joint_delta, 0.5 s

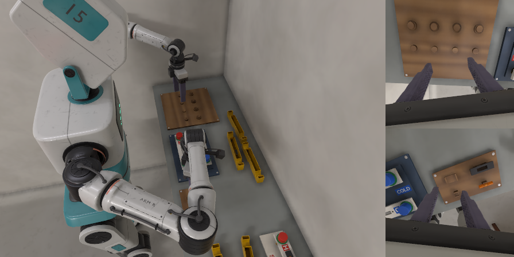R joints 86 42 -95 122 -97 85 -69, 364 -139 95, 1 0 -100, -50 -86 -1, 51. L joints 108 72 -117 109 -88 79 -135, 411 374 109, 0 0 -100, 17 -99 0, 80. Torso joints 384. Base. Camera 232 -682 991, 15 67 -73, 97 -24 -2

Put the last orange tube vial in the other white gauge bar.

R501699443595463462134500 L500499500500499500500500
